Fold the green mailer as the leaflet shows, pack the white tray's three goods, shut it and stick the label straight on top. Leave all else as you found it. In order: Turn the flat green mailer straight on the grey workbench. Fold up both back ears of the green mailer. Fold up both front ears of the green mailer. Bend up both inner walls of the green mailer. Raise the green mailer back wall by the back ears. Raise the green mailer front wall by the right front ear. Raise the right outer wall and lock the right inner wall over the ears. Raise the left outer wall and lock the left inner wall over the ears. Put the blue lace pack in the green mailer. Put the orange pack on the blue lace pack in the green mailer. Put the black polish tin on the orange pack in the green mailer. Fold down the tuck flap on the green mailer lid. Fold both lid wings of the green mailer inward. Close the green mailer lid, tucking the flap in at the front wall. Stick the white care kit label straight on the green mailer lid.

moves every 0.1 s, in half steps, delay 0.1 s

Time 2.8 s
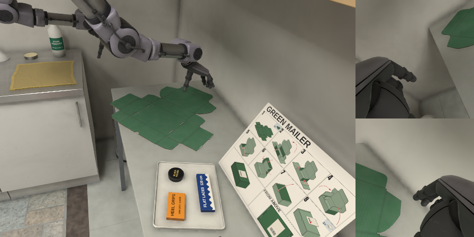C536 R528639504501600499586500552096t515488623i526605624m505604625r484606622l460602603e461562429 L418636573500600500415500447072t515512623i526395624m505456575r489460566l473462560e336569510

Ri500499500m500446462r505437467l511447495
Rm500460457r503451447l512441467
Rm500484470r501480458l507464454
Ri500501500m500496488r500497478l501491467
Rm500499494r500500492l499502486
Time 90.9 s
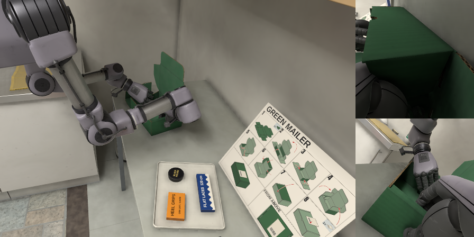C536 R496668472489596527449471581012t516536624i522563624m505562624r488545558l472540552e445624406 L478674521566560545444499583000t516461624i521447625m505449626r488457555l472460551e373625471

R490538497487502507500l500501499
R490538497487504507500
R490538497489504507500
R490538497491502507500
R490538497493502509500
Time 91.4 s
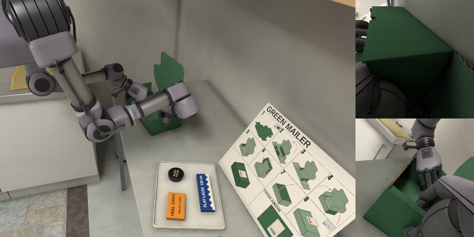C536 R496668472493598521448479583010t516536624i522561624m505561624r488544557l472541551e443624409 L478674521566560545444499583000t516461624i521447625m505449626r488457555l472460551e373625471

Rr500499499
hold
hold
R492538497495502510500
R492538497493502509500
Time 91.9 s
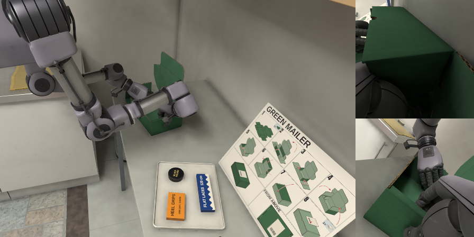C536 R496668472494598519448481583009t516536624i522560624m505560623r488544556l472541551e442624410 L478674521566560545444499583000t516461624i521447625m505449626r488457555l472460551e373625471

hold
hold
hold
R492528495499504512500
R492518495
R492508495501504512500
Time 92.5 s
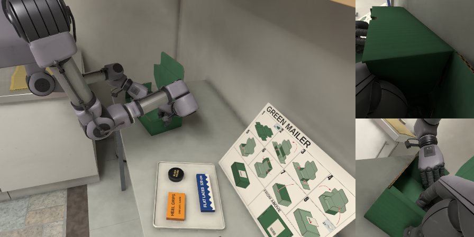C536 R496668472494598518448481583009t516536624i522560624m505560623r488544556l472541551e442624410 L478674521566560545444499583000t516460624i521447625m505449626r488457555l472460551e373626471

R492500495
R492500497
R496500500
hold
hold
